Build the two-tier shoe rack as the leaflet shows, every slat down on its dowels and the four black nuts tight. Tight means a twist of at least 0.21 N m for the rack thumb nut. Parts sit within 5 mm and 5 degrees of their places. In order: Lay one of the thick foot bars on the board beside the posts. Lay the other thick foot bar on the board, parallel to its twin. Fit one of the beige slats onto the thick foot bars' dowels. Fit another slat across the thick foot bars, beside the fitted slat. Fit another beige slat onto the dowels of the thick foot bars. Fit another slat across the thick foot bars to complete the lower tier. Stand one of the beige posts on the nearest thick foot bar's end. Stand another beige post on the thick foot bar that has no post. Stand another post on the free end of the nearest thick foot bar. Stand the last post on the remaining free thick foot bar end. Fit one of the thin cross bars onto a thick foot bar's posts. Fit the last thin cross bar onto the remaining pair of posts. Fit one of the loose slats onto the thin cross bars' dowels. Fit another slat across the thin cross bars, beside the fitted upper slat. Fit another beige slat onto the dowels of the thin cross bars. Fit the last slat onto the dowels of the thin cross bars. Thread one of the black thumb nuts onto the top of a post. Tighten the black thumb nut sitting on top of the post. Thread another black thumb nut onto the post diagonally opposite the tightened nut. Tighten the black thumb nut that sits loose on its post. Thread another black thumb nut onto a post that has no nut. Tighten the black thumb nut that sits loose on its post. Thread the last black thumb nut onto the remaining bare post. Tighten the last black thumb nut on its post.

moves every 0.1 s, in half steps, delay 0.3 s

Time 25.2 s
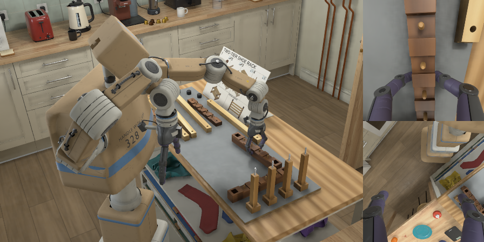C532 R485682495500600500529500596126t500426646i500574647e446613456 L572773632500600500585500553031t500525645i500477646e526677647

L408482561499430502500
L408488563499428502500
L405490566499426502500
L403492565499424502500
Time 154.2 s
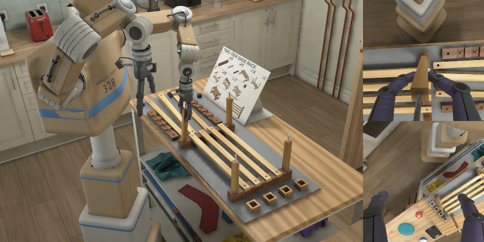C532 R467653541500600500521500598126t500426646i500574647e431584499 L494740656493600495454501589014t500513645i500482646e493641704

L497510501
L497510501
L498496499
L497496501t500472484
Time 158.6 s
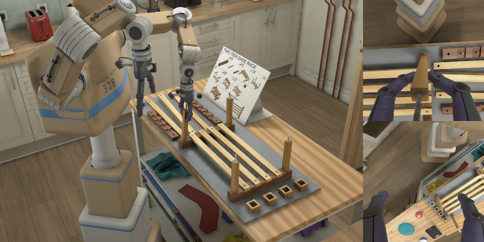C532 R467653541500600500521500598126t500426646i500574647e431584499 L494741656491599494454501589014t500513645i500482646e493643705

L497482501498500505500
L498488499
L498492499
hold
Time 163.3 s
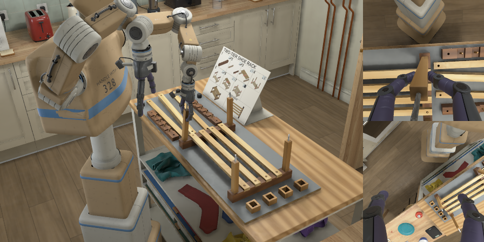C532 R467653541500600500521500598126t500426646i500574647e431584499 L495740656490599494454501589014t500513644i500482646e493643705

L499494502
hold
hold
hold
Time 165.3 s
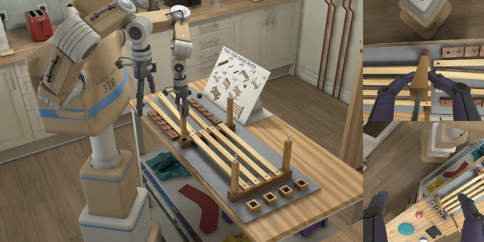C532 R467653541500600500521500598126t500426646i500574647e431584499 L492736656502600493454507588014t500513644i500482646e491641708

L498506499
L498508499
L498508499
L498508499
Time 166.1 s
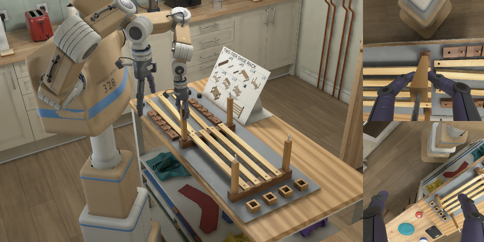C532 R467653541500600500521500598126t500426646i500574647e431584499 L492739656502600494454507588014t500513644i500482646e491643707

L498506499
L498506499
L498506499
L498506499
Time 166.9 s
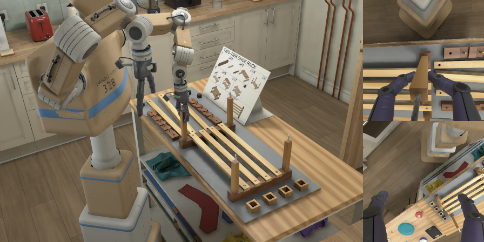C532 R467653541500600500521500598126t500426646i500574647e431584499 L492743656502600494454507588014t500513644i500482646e491646707

L498506499
L498504499
hold
L498498499
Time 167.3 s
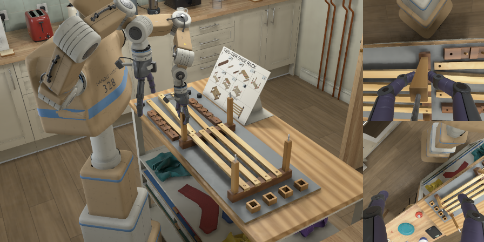C532 R467653541500600500521500598126t500426646i500574647e431584499 L492745656502600494454507588014t500513644i500482646e491647707

hold
hold
hold
hold
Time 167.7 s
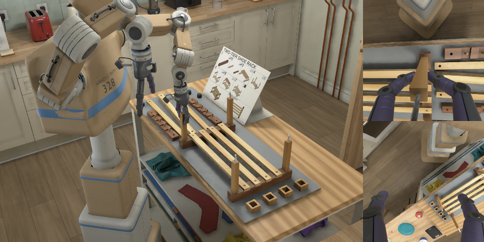C532 R467653541500600500521500598126t500426646i500574647e431584499 L492745656502600494454507588014t500513644i500482646e491648707

hold
Lt500473485i500542475
Lt500487495i500521492
Lt500501500i500500501
Lt500503500i500498500
Lt500504500i500496500
Lt500514500i500488499
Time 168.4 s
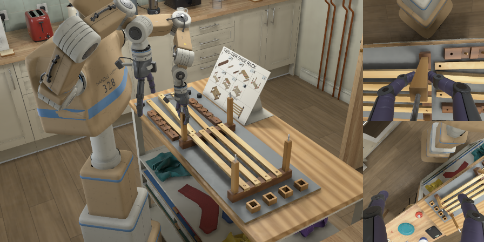C532 R467653541500600500521500598126t500426646i500574647e431584499 L492745656502600494454507588015t500514645i500481647e491648707

Lt500519501i500485500
Lt500514501i500490500
hold
hold
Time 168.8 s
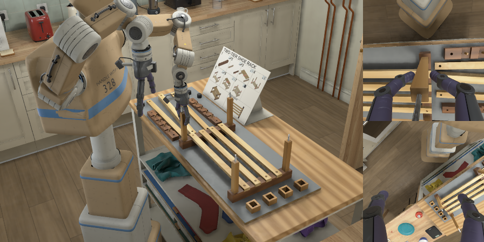C532 R467653541500600500521500598126t500426646i500574647e431584499 L492745656502600494454507588033t500523645i500474647e491648707

hold
L506496505
L518496513
L533500528500508500500
L548506550501518498500
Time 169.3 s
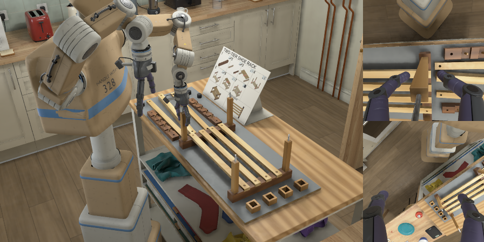C532 R467653541500600500521500598126t500426646i500574647e431584499 L492745656502600494454507588050t500534646i500467647e491648707

L546512573503536499500
L534516590503552497500
L524518594503558497500
L521520595503562497500e475490532
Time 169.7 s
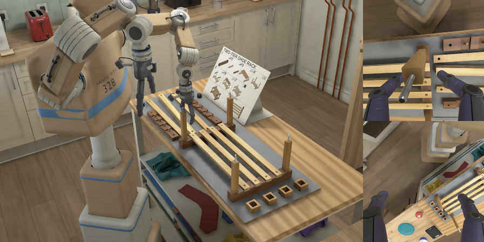C532 R467653541500600500521500598126t500426646i500574647e431584499 L499746662502600494459507591050t500534646i500467647e489647711

L522520593503562497500e477494527
L524520594504562495500e476510524
L523520596503562497500
L521520595505564498500
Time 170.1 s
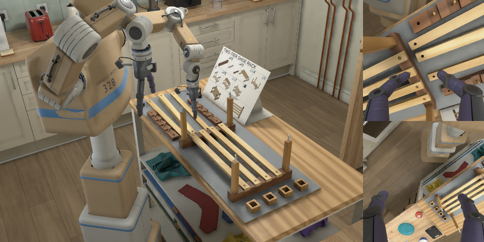C532 R467653541500600500521500598126t500426646i500574647e431584499 L506750682501600495498505600050t500534646i500467647e482645720

L522520593505564498500e490514507
L521520595505564498500
L522520593503562497500
L523520591503560499500
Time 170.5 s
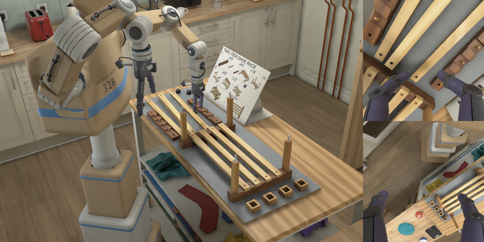C532 R467653541500600500521500598126t500426646i500574647e431584499 L511755702500600497542503591050t500534646i500467647e477646725

L520516577503552499500e513528482
L514508557503538497500e508526488
L503504532503522497500e505518494
hold
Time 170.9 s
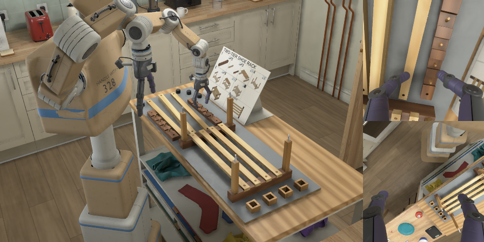C532 R467653541500600500521500598126t500426646i500574647e431584499 L516760720500600498574501567050t500534646i500467647e478650724

L498496499
hold
hold
L496496498
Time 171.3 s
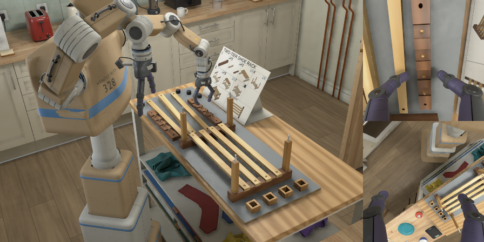C532 R467653541500600500521500598126t500426646i500574647e431584499 L518762731500600500588500547050t500534646i500467647e478653723

L496502498
L496516498
L495532498
L497550497
L497556497500500500500
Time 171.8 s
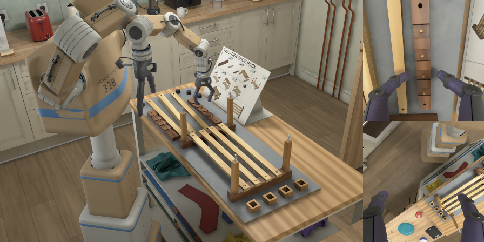C532 R467653541500600500521500598126t500426646i500574647e431584499 L519763731500600500588500548050t500534646i500467647e478654723

L496546498
L496526498
L496510498
L496500498
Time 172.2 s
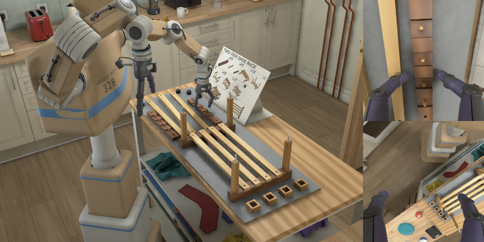C532 R467653541500600500521500598126t500426646i500574647e431584499 L518773731500600500588500548050t500534646i500467647e480663717

hold
hold
hold
hold
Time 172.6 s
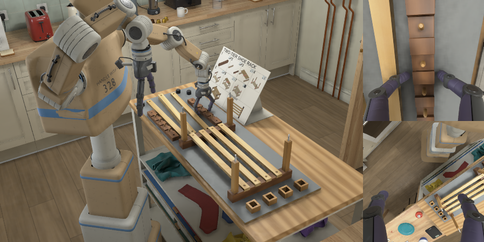C532 R467653541500600500521500598126t500426646i500574647e431584499 L518777731500600500588500548050t500534646i500467647e480667714

L497494497
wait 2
Lt500498500i500502500
Lt500495500i500505500
hold
Lt500495500i500505500
Lt500495500i500505500
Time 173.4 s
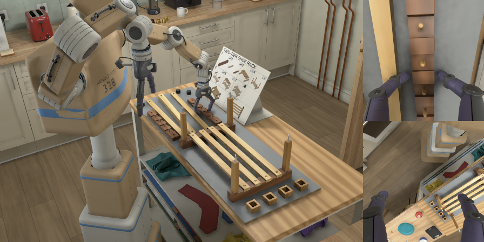C532 R467653541500600500521500598126t500426646i500574647e431584499 L518777730500600500588500548049t500533646i500467647e480667714

Lt500495500i500505500
Lt500495500i500505500
Lt500498499i500503499
Lt500485495i500523492
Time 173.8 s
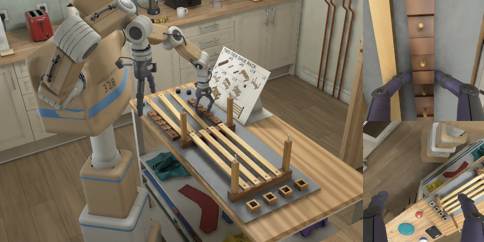C532 R467653541500600500521500598126t500426646i500574647e431584499 L518777730500600500588500548039t500528646i500472647e480667714

Lt500473488i500539481
L496494498t500466484i500546473
L496484498t500467484
L497468497t500467484i500546473
L497442492500498500500
L497414488500494500500
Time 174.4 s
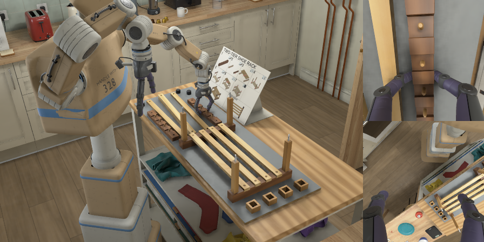C532 R467653541500600500521500598126t500426646i500574647e431584499 L518777731500600500588500548031t500524645i500476646e480667714

L498394479500488500500
L501386474499486502500
L499386473499486502500
L501382472499484502500
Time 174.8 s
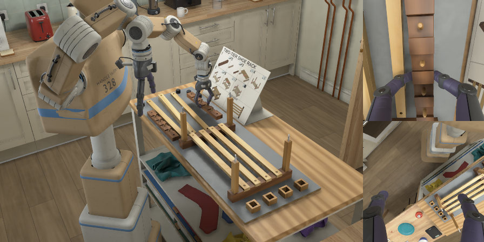C532 R467653541500600500521500598126t500426646i500574647e431584499 L519764729501600500586499550031t500523645i500476646e478656721

L501382472499484502500
L501382472499484502500
L501386463499480502500
Re505500504 L503396453499474502500e512452488
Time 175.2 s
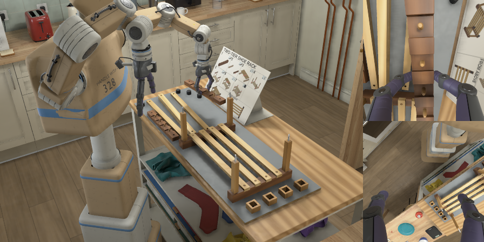C532 R467653541500600500521500598126t500426646i500574647e431584499 L519740724501600500580499559031t500523645i500476646e473643729

L510426434499462502500e530450472
L516464415499450502500e544468460
L519488403499442502500e553478449
L521496404499442502500e553484445
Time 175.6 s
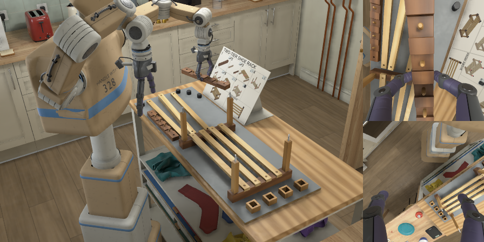C532 R467653541500600500521500598126t500426646i500574647e431584499 L521719716501600500570499572031t500523645i500476646e471634731

L524496406500442500500e553490440
L527498405500442500500e553498434
L531498406498442499500e553496425
L533500407498442499500e548496423
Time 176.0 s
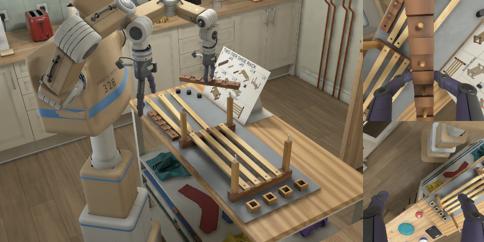C532 R467653541500600500521500598126t500426646i500574647e431584499 L526717696500600501535499594031t500523645i500476646e480628722

L536498409498442499500
L538498410500442500500
L541496413500442500500e537508403
L544498412499440497500e532508389
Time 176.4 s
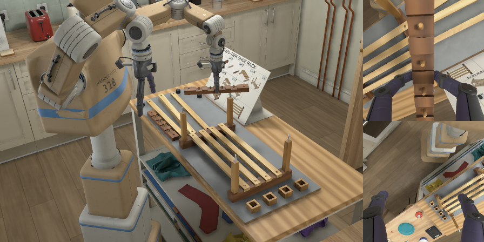C532 R467653541500600500521500598126t500426646i500574647e431584499 L533717677500600500493500600031t500523645i500476646e491627707

L546498416499442497500e524516388
L547498418501444498500e516528365
L541498433501452498500e505532366
L531498450499464497500e492534385
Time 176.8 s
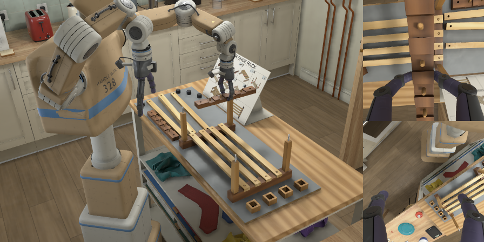C532 R467653541500600500521500598126t500426646i500574647e431584499 L543718659499600500452499588031t500523645i500476646e498629688

L517496472499480497500
L504494491
hold
L494496504501500498500
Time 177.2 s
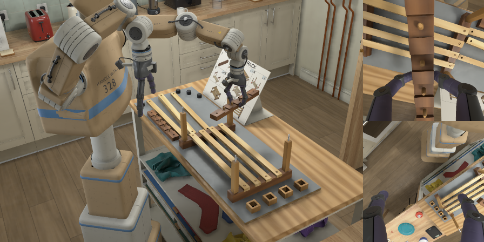C532 R467653541500600500521500598126t500426646i500574647e431584499 L551718645499600500427499569031t500523645i500476646e500635662

hold
hold
L492496503 B502498494
B508495480
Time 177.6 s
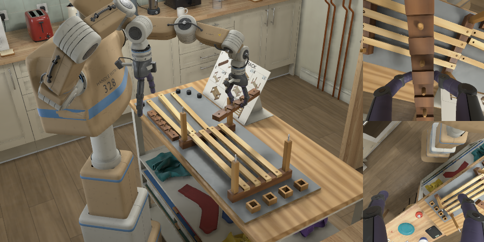C532 R467653541500600500521500598126t500426646i500574647e431584499 L552718645500600500426500568031t500523645i500476646e499636657

B514490463
B519486448
B523483439
B525481433
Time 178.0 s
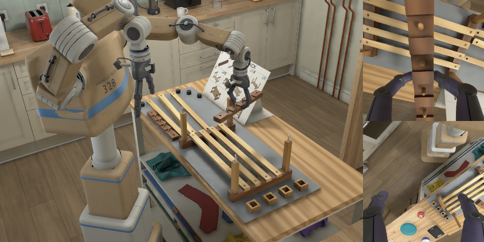C532 R465652538500600500525500597126t500426646i500574647e430584497 L555718638500600500429500571031t500523645i500476646e501636654

B524481434
B522483440
B517487454
B512491468
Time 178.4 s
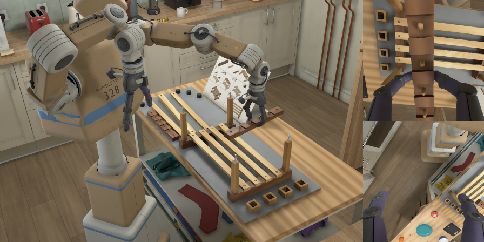C532 R462653520499600500540500592126t500426646i500574647e418584486 L565718606500600501441499581031t500523645i500476646e515637629

hold
hold
hold
hold
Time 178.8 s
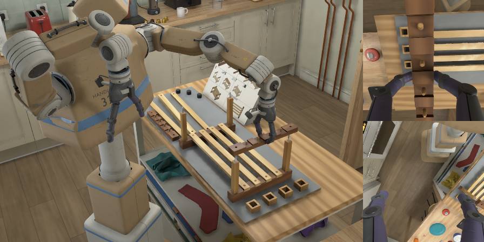C532 R454653506500600500553500585126t500426646i500574647e407584479 L570718575500600501453499588030t500523645i500476646e524636607

hold
hold
hold
hold
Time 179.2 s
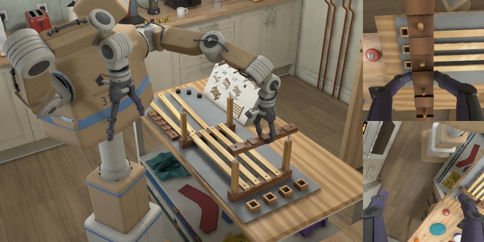C532 R454653507500600500552500585126t500426646i500574647e407584479 L570718576500600500453500588030t500523645i500476646e524636606

hold
hold
L491500509
L491502513
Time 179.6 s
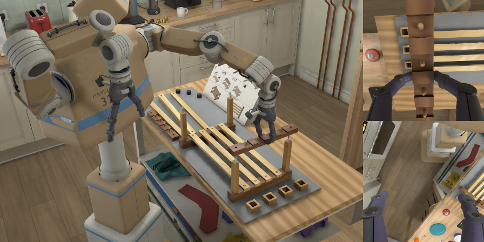C532 R455653506500600500552500585126t500426646i500574647e407584479 L570718576500600501453500588030t500523645i500476646e524636606

L491504513
L493504511498498502500
L491506507
L494506505500500500500
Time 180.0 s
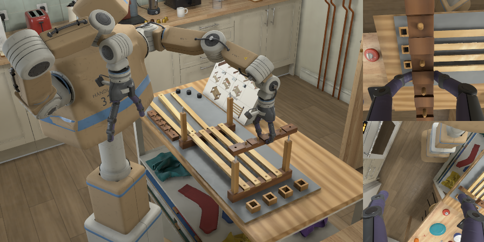C532 R455653506500600500552500585126t500426646i500574647e407584479 L569719577500600501453500588030t500523645i500476646e525636608

L494508504
L492506503
L492506503
L494504505
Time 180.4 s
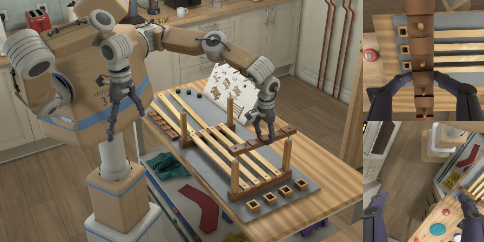C532 R455653506500600500552500585126t500426646i500574647e407584479 L570721578500600500453500588030t500523645i500476646e526637609

L494504504
L494504504
L494504504
L494506505
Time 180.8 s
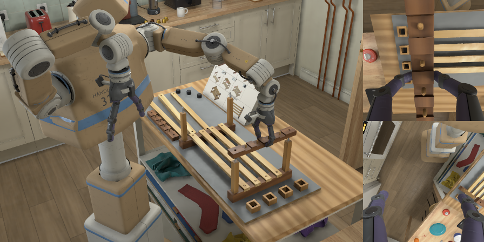C532 R455653506500600500552500585126t500426646i500574647e407584479 L569723578500600500453500588030t500523645i500476646e525639608

L494508505
L494508505
L494506504
L494506504
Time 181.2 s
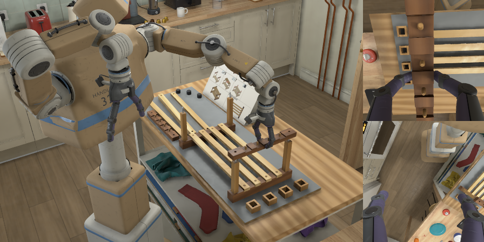C532 R455653506500600500552500585126t500426646i500574647e407584479 L569725578500600500453500588030t500523645i500476646e525640608

L492508503
L492508505
L494508505
L494506505
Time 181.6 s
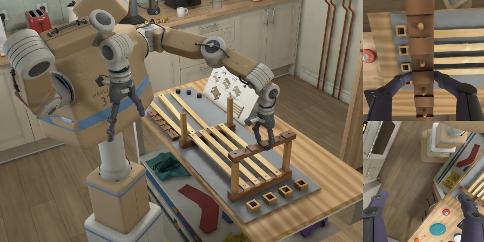C532 R455653506500600500552500585126t500426646i500574647e407584479 L569727578500600500453500588030t500523645i500476646e525642607

L494506504
L494504504e498504498
Le500500500
L492500505
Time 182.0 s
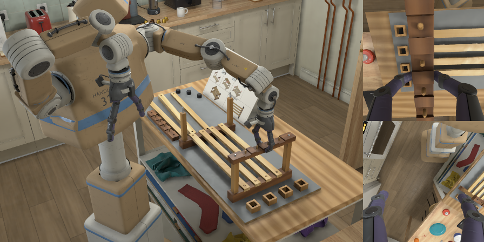C532 R455653506500600500552500585126t500426646i500574647e407584479 L569730578500600500453500588030t500523645i500476646e524643607

hold
hold
L494496504
hold
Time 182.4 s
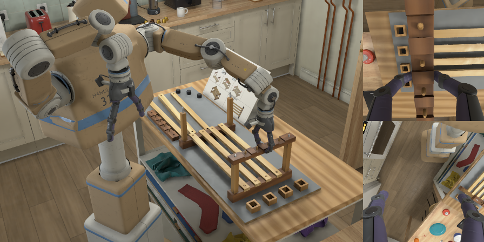C532 R454653506500600500552500585126t500426646i500574647e407584479 L569730578500600500453500588030t500523645i500476646e525643607

hold
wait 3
L494496504
hold
Lt500477490i500536483
